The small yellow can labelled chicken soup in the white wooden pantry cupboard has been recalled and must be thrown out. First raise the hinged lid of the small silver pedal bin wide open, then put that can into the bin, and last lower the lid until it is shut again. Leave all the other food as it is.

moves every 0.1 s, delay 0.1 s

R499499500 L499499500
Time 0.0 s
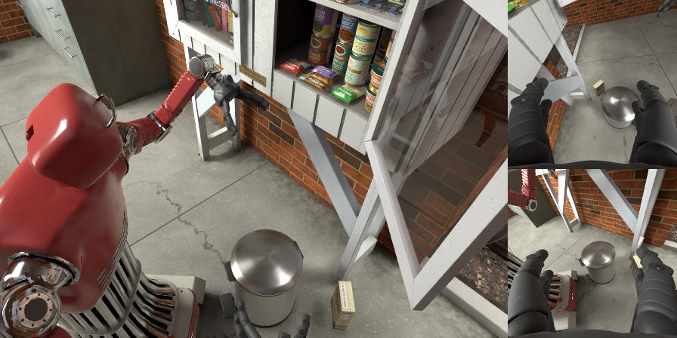C545 R510685315505544589597518486126t518426647i518574647m482574647r482426647e438700246 L497662470567550446429522433126t518574647i518426647m482426647r482574647e405696500

R498501502499500499500t500504500i500496500m500496500r500504500 L500498500498499501500t500496500i500504500m500504500r500496500
R496506506498500497500t500507500i500493500m500493500r500507500 L502496500494498503500t500493500i500508500m500508500r500492500
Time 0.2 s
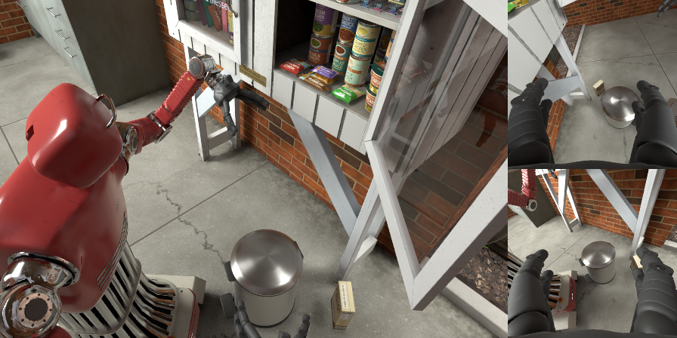C545 R509686315505545589597517485126t518427647i518573647m482573647r482427647e438700246 L497662470567550446430521432126t518573647i518427647m482427647r482573647e406696500

R491515514496499494500t500510500i500490500m500490500r500510500 L504493499488496506500t500490500i500510500m500510500r500490500
R486525522494498491500t500510500i500490500m500490500r500510500 L507490498481493509500t500490500i500510500m500510500r500490500
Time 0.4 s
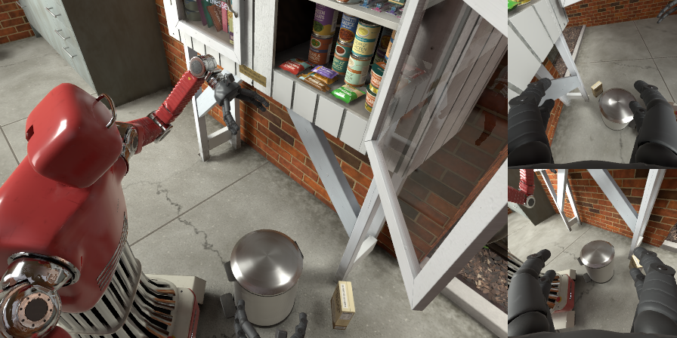C545 R509687317506546589598515485120t518432647i518568647m482568647r482432647e437701246 L498662470567549444430516430120t518569647i518432647m482432647r482568647e406695501

R482533528493498488500t500509500i500490500m500490500r500510500 L509487498475490512500t500491500i500510500m500510500r500490500
R481537531492498486500t500507500i500490500m500490500r500510500 L511486498471489514500t500493500i500511500m500511500r500489500
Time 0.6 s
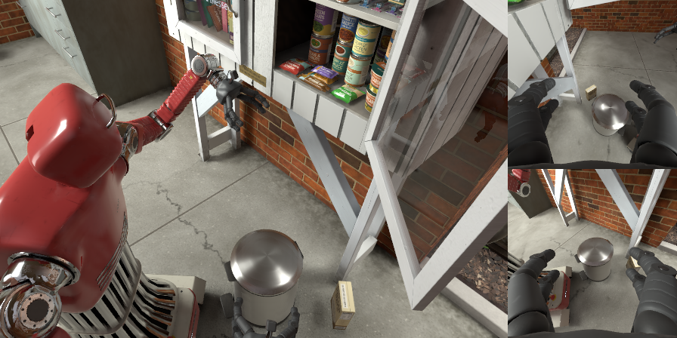C545 R506694322508550586599507486107t518438647i518562647m482562647r482438647e435703246 L500659470567546441434499425107t518562647i518438647m482438647r482562647e407695501

R483531527493499488500t500505500i500489500m500489500r500511500 L511485498470489515500t500495500i500511500m500511500r500489500
R487523521494499491500t500505500i500489500m500489500r500511500 L511485498469489515500t500495500i500509500m500509500r500491500
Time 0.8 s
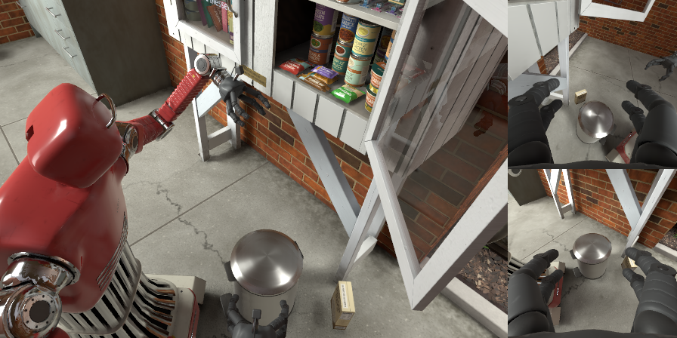C545 R502702328513554583599496487097t518443647i518556647m482556647r482444647e430707247 L502657469567540437441477423096t518557647i518445647m482445647r482555647e408694502

R490517516495499493500t500506500i500489500m500489500r500511500 L511485498469490516500t500494500i500504500m500504500r500496500
R491516514496499494500t500507500i500489500m500489500r500511500 L510486497469491516500t500493500i500503500m500503500r500497500
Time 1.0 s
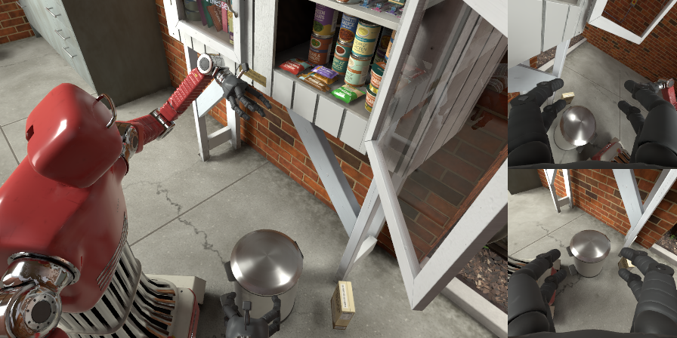C545 R500706332515556581599490488087t518446647i518549647m482549647r482451647e428710248 L505653468567534434451453426088t518554647i518450647m482450647r482550647e409693502

R489520517495499493500t500508500i500489500m500489500r500511500 L510486497469491516500t500499500i500508500m500508500r500492500
R486527523494499491500t500508500i500489500m500489500r500511500 L510487497469492516500t500487500i500526497m500526497r500474497
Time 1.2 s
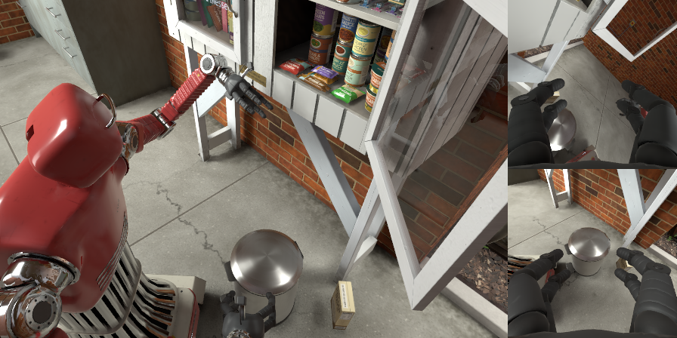C545 R498712336518559579598484490073t518452647i518541647m482541647r482459647e425712249 L507650467568525431466428440081t518550647i518453647m482453647r482547647e410693502

R485527524494499490500t500509500i500488500m500488500r500512500 L510487497468493517500t500501500i500499500m500499500r500501500
R488521519495499491500t500509500i500489500m500489500r500511500 L509486497468494516500t500500499i500495500m500495500r500505500
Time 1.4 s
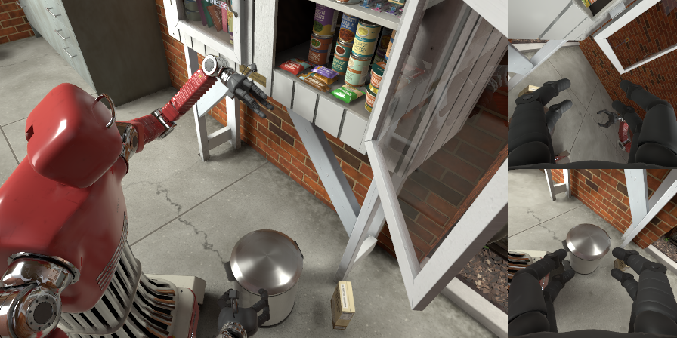C545 R495718341522561576597476491061t518457647i518534647m482534647r482466647e422715251 L510647467569518430479412457062t518544647i518466646m482466646r482534646e410693502

R491516514496499493500t500509500i500495500m500495500r500505500 L509486496469494516500t500503500i500487501m500487501r500513501
R491516514496499494500t500510500i500496500m500496500r500504500 L509487497468495516500i500494500m500494500r500506500
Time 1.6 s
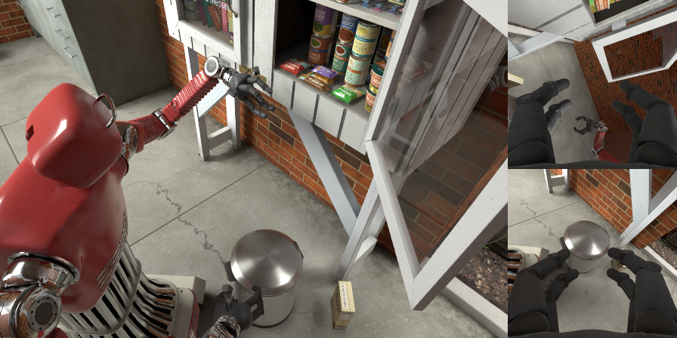C545 R494721344524562575596472493052t518461647i518529647m482529647r482471647e421716252 L511645466570512429488405472076t518548647i518457647m482457647r482543647e410693502

R489520518495499493500t500507500 L509487496468496516500
R485527523493499490500t500506500 L509487496468497516500
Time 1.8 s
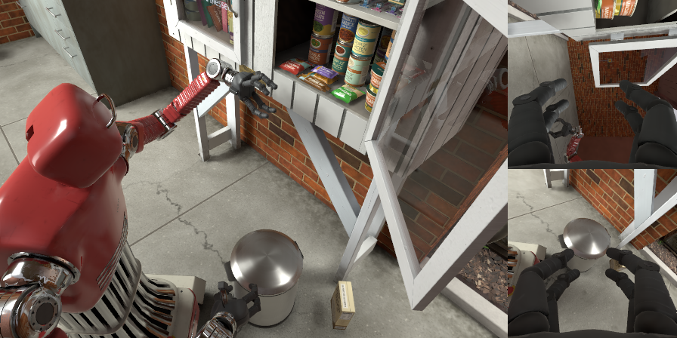C545 R491726348527563573594466495043t518469647i518528647m482528647r482472647e419719254 L514642465571503430503400500078t518547647i518453647m482453647r482547647e410694501

R485528524493499490500t500503499i500497499m500497499r500503499 L508486496467498516500
R487522519495499492500t500503500i500500499m500500499r500500499 L508487496467498516500
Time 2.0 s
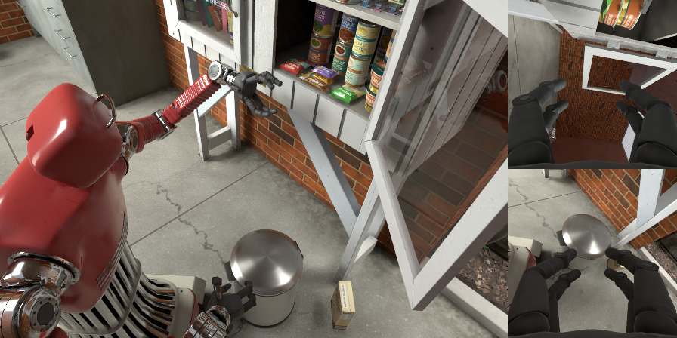C545 R488732353531565569591459497040t518471647i518527647m482527647r482473647e415722257 L516639464572495431515404523078t518547647i518453647m482453647r482547647e410694501

R490517515496499493500t500502500 L508487496467499516500
R491516514496499494500i500501500m500501500r500499500 L508487496467500515500
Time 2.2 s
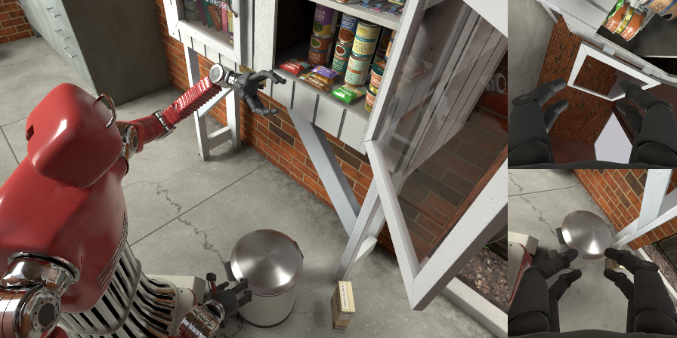C545 R486736356534565568589455499038t518472647i518526646m482526646r482474646e413724260 L518636464574488434526414545078t518547647i518453647m482453647r482547647e409693502

R489521518495499492500 L508487496467500515500
R486528523493499490500 L508487496467501515500
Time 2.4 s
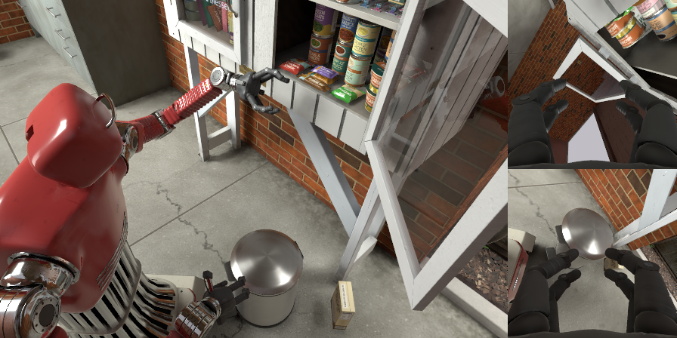C545 R485739359536566566588452501038t518473647i518527646m482527646r482473646e412724261 L519634463575482437533427559078t518547647i518453647m482453647r482547647e409693502

R485528523493499490500 L508487496467502514500
R488522520495499492500 L508486496466503513500
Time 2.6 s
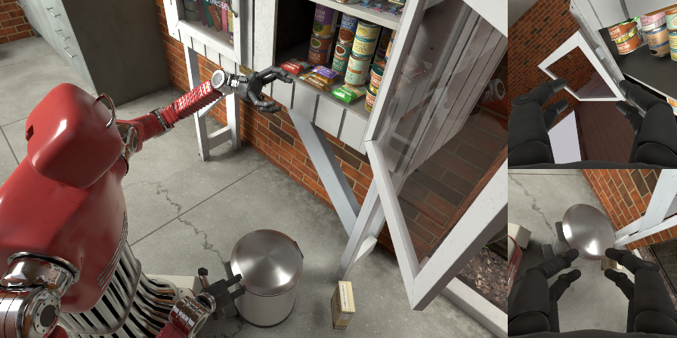C545 R482747365541567562583444505038t518473647i518527646m482527646r482473646e407729267 L522631462577475442542452577078t518547647i518453647m482453647r482547647e408691503

R490517515496499493500 L509487495466504513500
R491516514496499494500 L508487495466504512500
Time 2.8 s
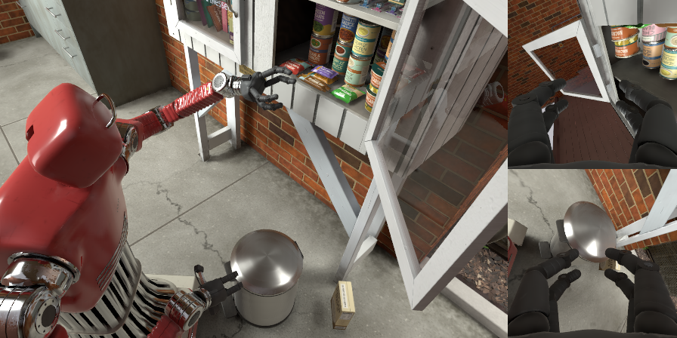C545 R480751368544566561580440508038t518473647i518527646m482527646r482473646e404730270 L524628461578469446548476584078t518547647i518453647m482453647r482547647e408688504

R489521517495499492500 L508487496466504511500
R486528523494499490500 L508487496466505511500
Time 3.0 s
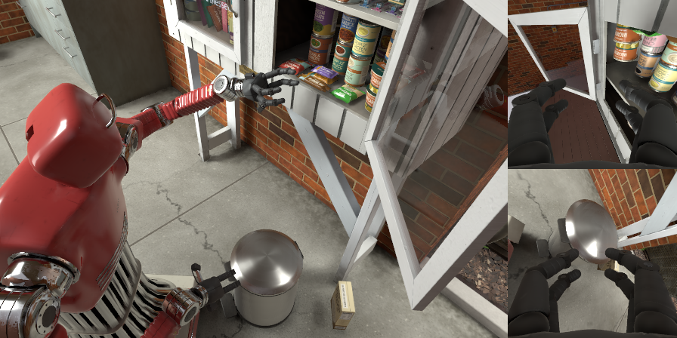C545 R478756372547566559576436510038t518473647i518527646m482527646r482473646e401732273 L526626460580463453552502586078t518547647i518453647m482453647r482547647e408685506

R485527523494499490500 L508487496466506510500
R487522520495499492500 L509486496465506509500
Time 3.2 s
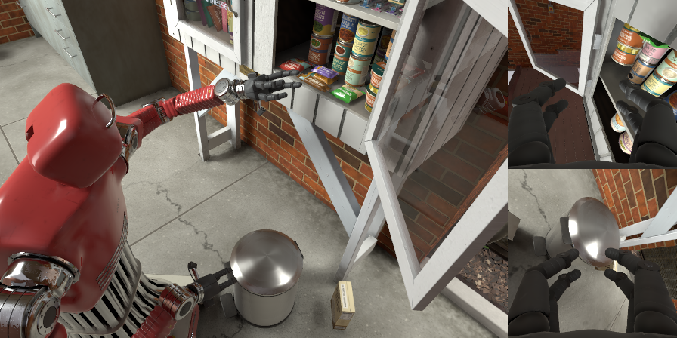C545 R476761376550565557573433513038t518473647i518527646m482527646r482473646e399733276 L527624460581460457554521582078t518547647i518453647m482453647r482547647e408683507

R491517515496499494500 L509487496466506508500
R491516514496499494500 L509487497466506507500
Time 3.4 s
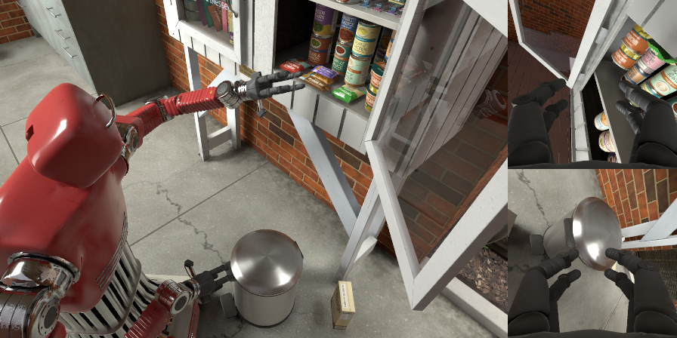C545 R473766380554564555568429517038t518473647i518527646m482527646r482473646e393735282 L530620459582454466555549568078t518547647i518453647m482453647r482547647e412680508

R489522518494499492500 L509487497465506507500
R485531524493499489500 L509488497466506506500
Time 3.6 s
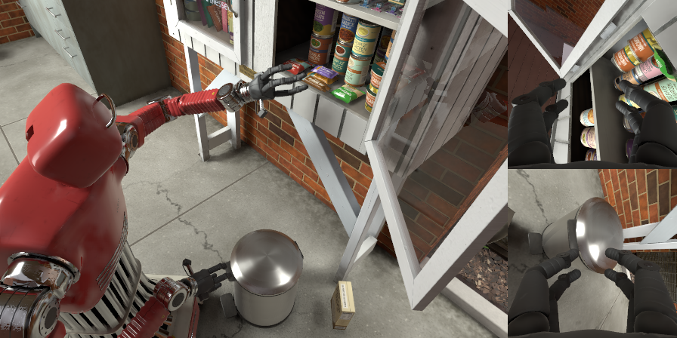C545 R471770383557563552564426520038t518473647i518527646m482527646r482473646e390735286 L532618459583451475555567550078t518547647i518453647m482453647r482547647e416680507

R482536529492499487500 L509488497466506504500
R481535529492499487500 L509489497465506503500
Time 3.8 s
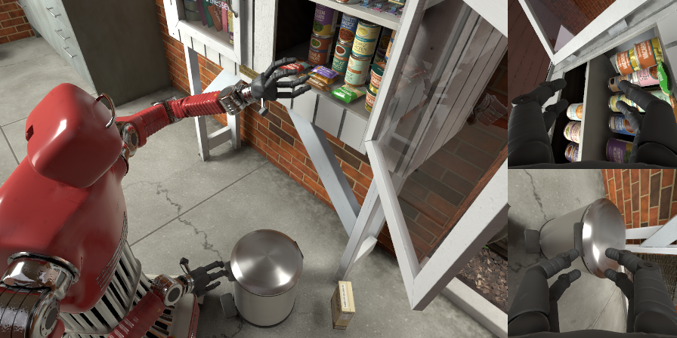C545 R469776388561562550559423524038t518473647i518527646m482527646r482473646e387736289 L533616459584450481554577535078t518547647i518453647m482453647r482547647e418681506

R485528524493499490500 L509489497466505503500e531520482
R489518516495499493500 L508490498469504502500e531518480
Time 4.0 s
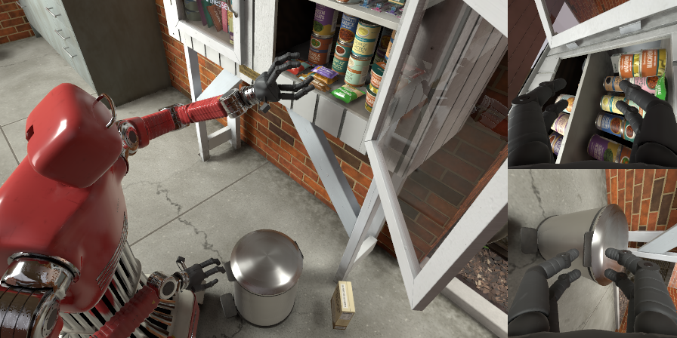C545 R465784394566559547551419529038t518473647i518527646m482527646r482473646e381736298 L536614458585448491553584511078t518547647i518453647m482453647r482547647e425686503

R494509508 L506492498476503501500
R497503503 L504496499484502501500
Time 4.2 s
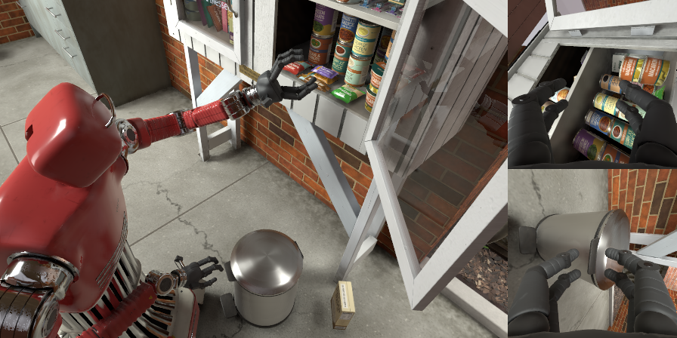C545 R463787397568557546548418532038t518473647i518527646m482527646r482473646e377735305 L538612458586449501551585488078t518547647i518453647m482453647r482547647e434691496

L501496500492501500500
hold
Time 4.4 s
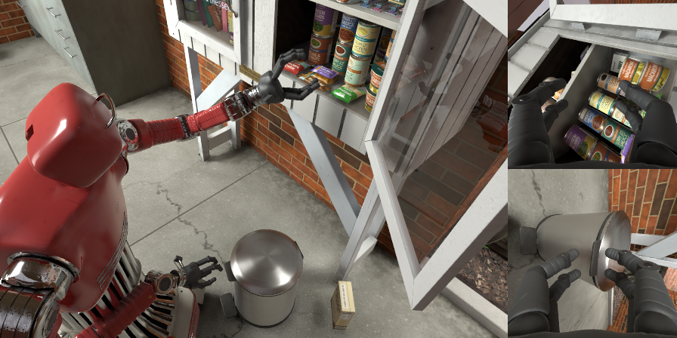C545 R463787397568557546548418532038t518473647i518527646m482527646r482473646e376735305 L538612458586449504550584482078t518547647i518453647m482453647r482547647e436692495

hold
R500499500
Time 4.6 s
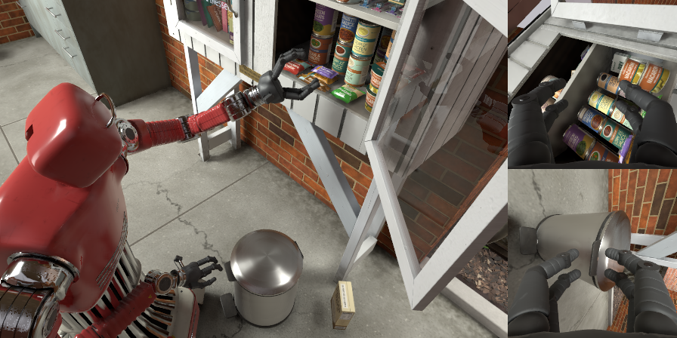C545 R463787397568557546548418532038t518473647i518527646m482527646r482473646e377735305 L538612458586449504550584481078t518547647i518453647m482453647r482547647e436693494

hold
hold
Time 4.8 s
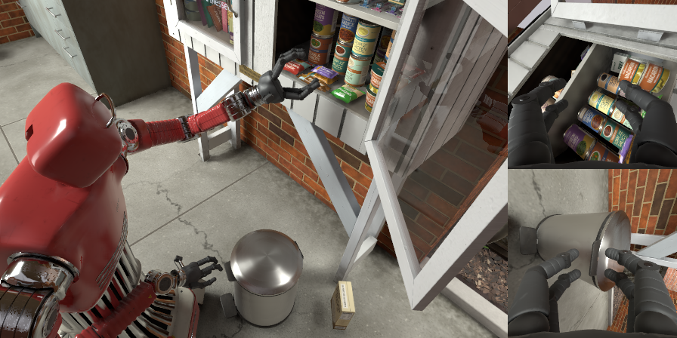C545 R463787397568557546548418532038t518473647i518527646m482527646r482473646e377735305 L538612458586449504551584481078t518547647i518453647m482453647r482547647e436693494

hold
R500498499 L499497500
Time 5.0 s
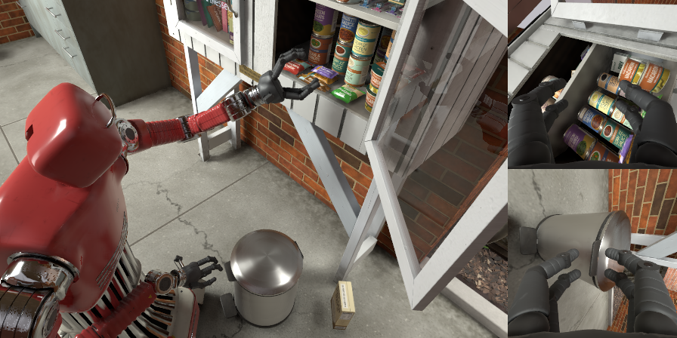C545 R463787397568557546548418532038t518473647i518527646m482527646r482473646e377735305 L538612458586449504551584482078t518547647i518453647m482453647r482547647e436693494

hold
R500498500
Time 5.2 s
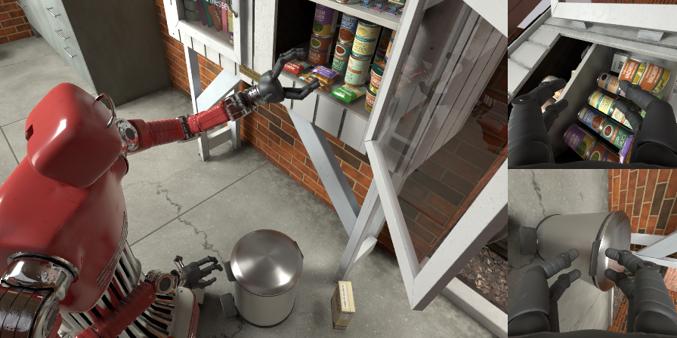C545 R463787397568557546548418532038t518473647i518527646m482527646r482473646e377735305 L538611458586449504551584482078t518547647i518453647m482453647r482547647e436692494

hold
hold
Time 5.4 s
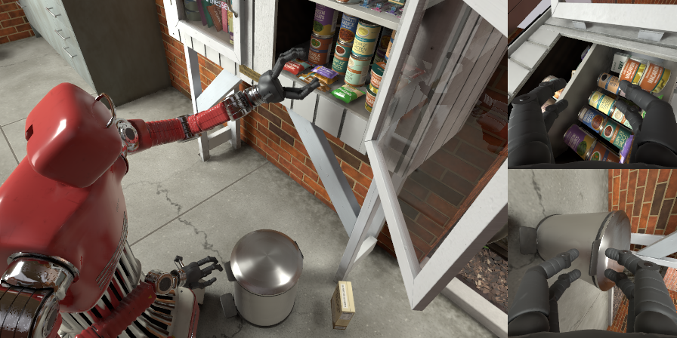C545 R463787397568557546548418532038t518473647i518527646m482527646r482473646e377735305 L538611458586449504551584482078t518547647i518453647m482453647r482547647e436692494

R505503502
R511507504e513503505
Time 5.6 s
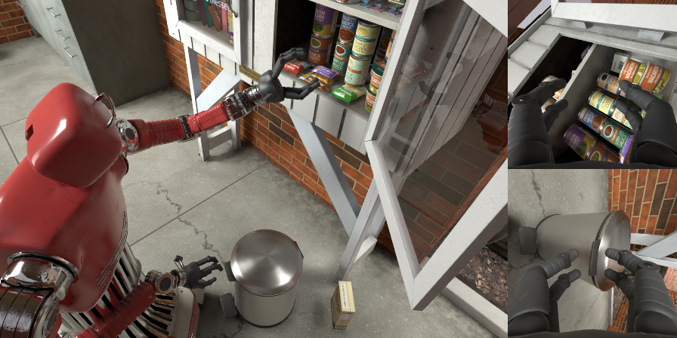C545 R464787397568557546548418532038t518473647i518527646m482527646r482473646e377735305 L538611458586449504551584482078t518547647i518453647m482453647r482547647e436692494

R519511507
R524512509
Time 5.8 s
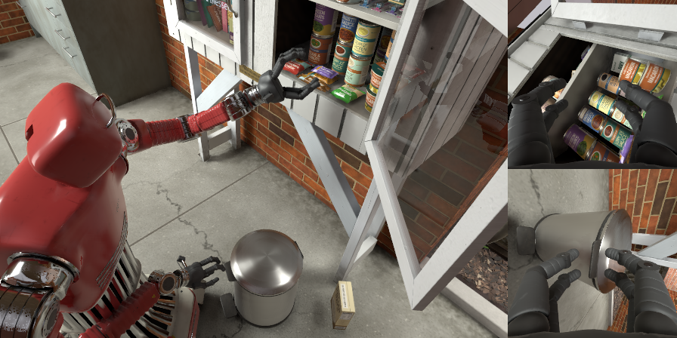C545 R467789398568558546548418532038t518473647i518527646m482527646r482473646e379736306 L538611458586449504550584482078t518547647i518453647m482453647r482547647e436692494

R526508510
R523502508
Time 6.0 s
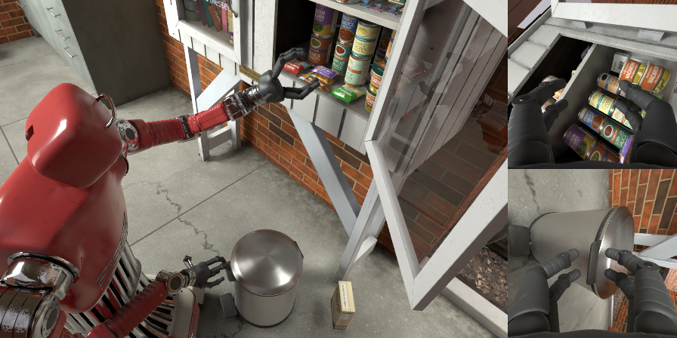C545 R473793401568557546548418532038t518473647i518527646m482527646r482473646e386737310 L538611458586449504551584482078t518547647i518453647m482453647r482547647e436692495

R515494505
R507488503500499500500
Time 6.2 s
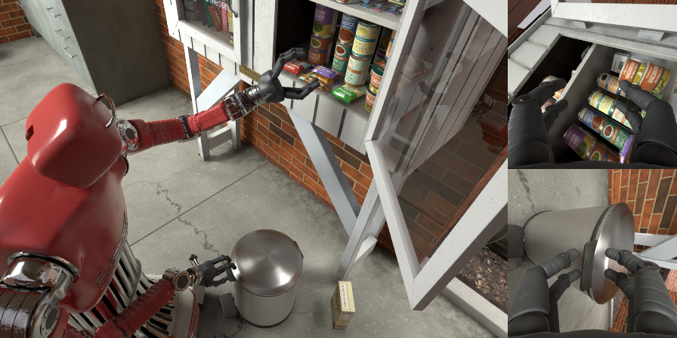C545 R477793402568557546548418532038t518473647i518527646m482527646r482473646e388737311 L538611458586449504551584482078t518547647i518453647m482453647r482547647e436692495

R502480501501499501500
R503472501502499502500 L499498500499500500500
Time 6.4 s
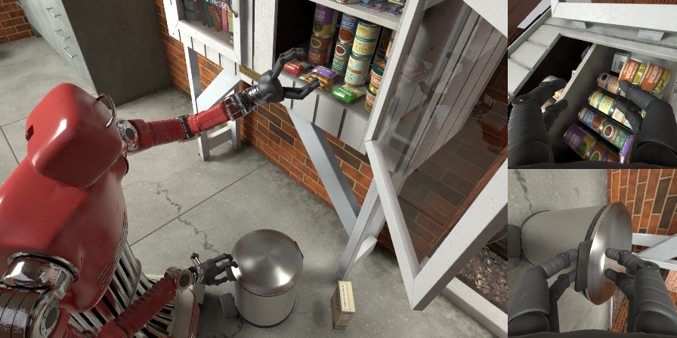C545 R478790402567558546548418532039t518472647i518527646m482527646r482472647e390737311 L538611458586449504551584482078t518547647i518453647m482453647r482547647e436692495

R504462502503498503500e514501487 L499498500497500500500
R506454503504498503500e518501487 L500498499495500500500
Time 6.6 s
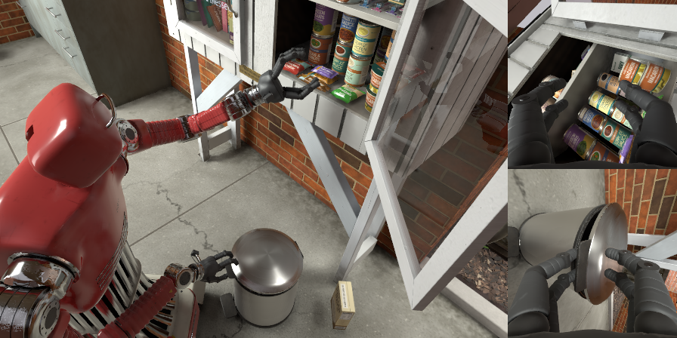C545 R478784402566558548549419531039t518472647i518527646m482527646r482472647e391737309 L538611458586449504550584481078t518547647i518453647m482453647r482547647e437692494

R509450504504499504500t500501499 L502497499491500500500
R513448505504499504500t500502499 L504495500486500500500
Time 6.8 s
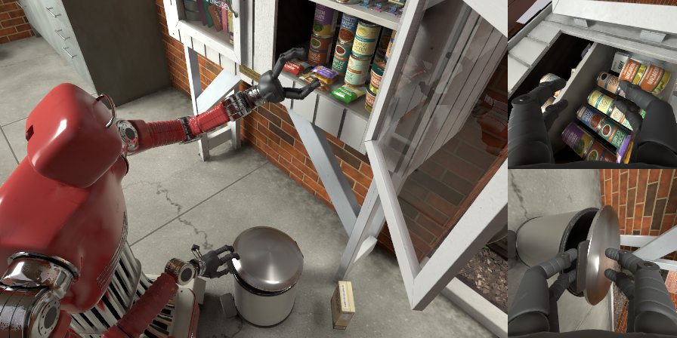C545 R480774403564558550551419529039t518472647i518527646m482527646r482472647e395738306 L538611458586450506550583477078t518547647i518453647m482453647r482547647e438693493

R516449507505499504500r500502500 L505494500482500499500
R519451508505500504500 L505495499481500499500
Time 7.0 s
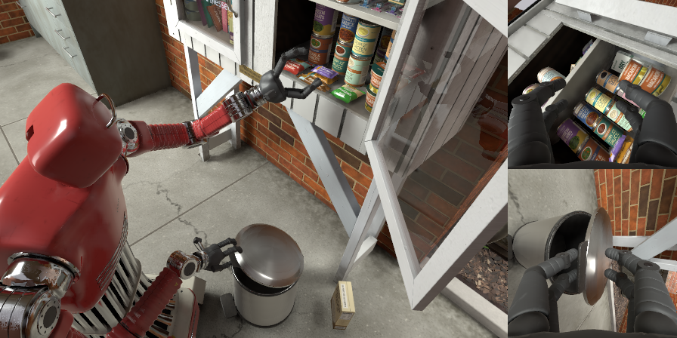C545 R483761404561559553554420527038t518473646i518527646m482527646r482472647e401737306 L540610458586451514550579465078t518547647i518453647m482453647r482547647e445697486

R523451509505500505500e531496513 L505495499480500498500e527513468
R525454510505501505500e533494516 L505495500480499498500
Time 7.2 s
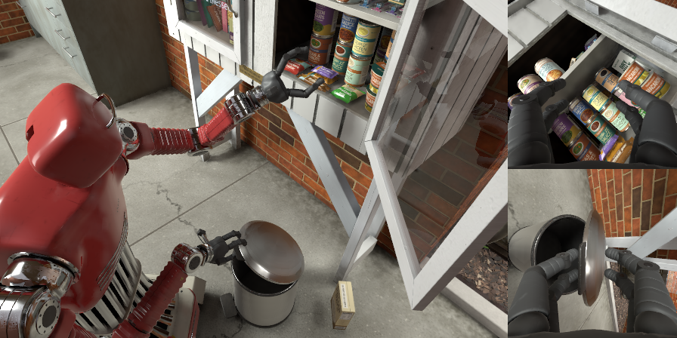C545 R488751406559559555556421524038t518473646i518527646m482527646r482473647e407737309 L541609458586453520551573454078t518547647i518453647m482453647r482547647e450700480

R529455511505502505500 L505495500480498497500
R531458512505502505500 L505495500480497497500
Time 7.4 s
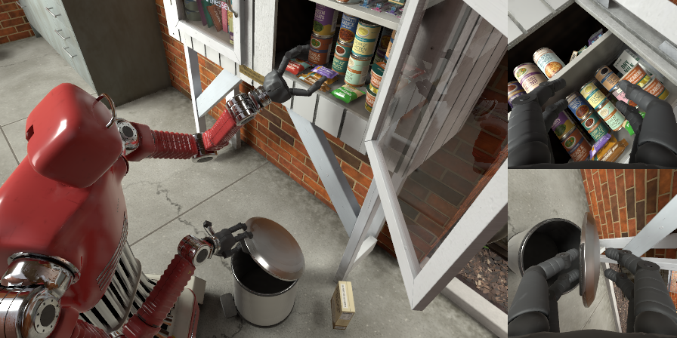C545 R492744408558559556559422521038t518473646i518527646m482527646r482473647e411736310 L542609458585455526552566446078t518547647i518453647m482453647r482547647e453701476

R533462512505502505500 L504496500481497496500
R536464513505503505500 L504495500481497496500
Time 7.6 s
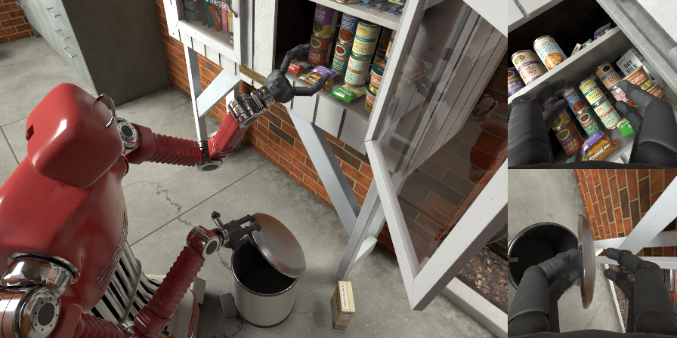C545 R501734411556559558563424516038t518473646i518527646m482527646r482473647e421732318 L543608459583458536555554437078t518547647i518453647m482453647r482547647e461703463

R538467514505504505500t500501500 L505495501481497496500e523498462
R540468516505504504500e539478520 L505495501481497496500e522494463
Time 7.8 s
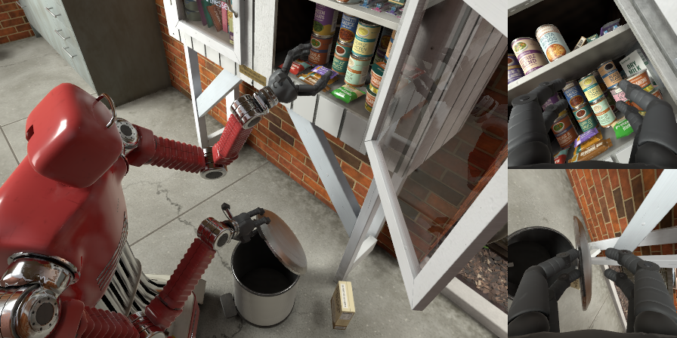C545 R507729413556559559565425513038t518473646i518527646m482527646r482473647e425731321 L544608459582460542557546432078t518547647i518453647m482453647r482547647e464704458

R541472516504505504500e545474513 L505496500481497497500e520493464
R543475516504506505500e550468507 L505495500481497497500e519490464
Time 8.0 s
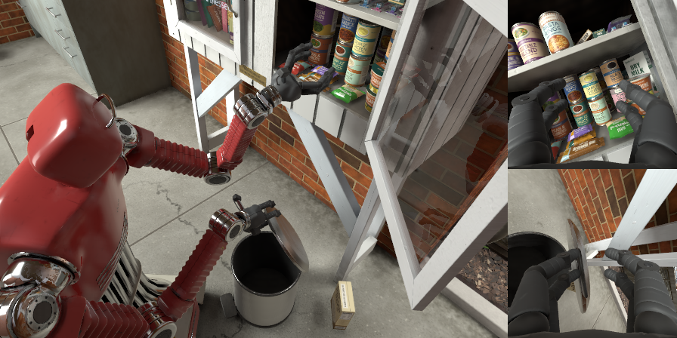C545 R516723416556559559568427508037t518474646i518527646m482527646r482473647e433726326 L546607459580465549560535428078t518547647i518453647m482453647r482547647e468703451

R543480516504506505500t500499500e551464503 L506495503483497497500e517489470
R546482517503506504500r500502499e550459503 L508495505484497496500e514488475
